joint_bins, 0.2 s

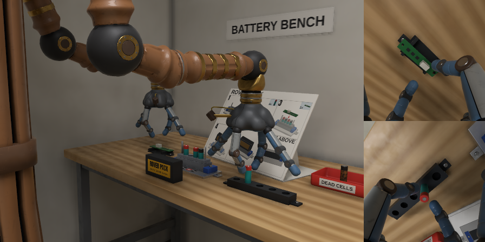R joints 39 -3 -27 95 -1 -92 -4, 509 -323 851, 0 0 -100, 99 -14 0, 36, tips 0 -27 179, 143 0 161, 0 28 179, -145 0 159. L joints 2 20 -11 69 4 -87 0, 683 185 863, 0 0 -100, -99 14 -1, 45, tips 0 32 179, 146 0 158, 0 -33 179, -144 0 160. Torso joints 633. Base. Camera -340 -762 1119, 77 62 -15, 63 -78 0

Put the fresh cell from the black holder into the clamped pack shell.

128 128 128 127 128 129 128 35 128 130 128 128 128 128 128 126 128 128 128 128 128 128 128 128 128 128 128 59 128 128 128 128 128 128 128 128 128 128 128 128 128 128 128 128
